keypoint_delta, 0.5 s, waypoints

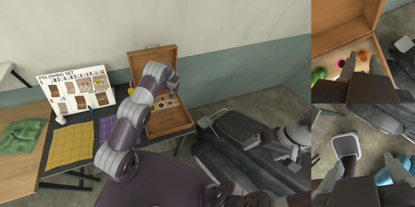R 403 495 137, 0 100 0, 93 0 -36, 94. L 117 700 629, 10 93 36, 96 0 -28, 33. Base. Head 21 54. Camera 798, 0 81 59, 100 0 0

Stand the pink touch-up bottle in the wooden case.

R499500500501500501501499501 L410464468521500493479500506 B500500500
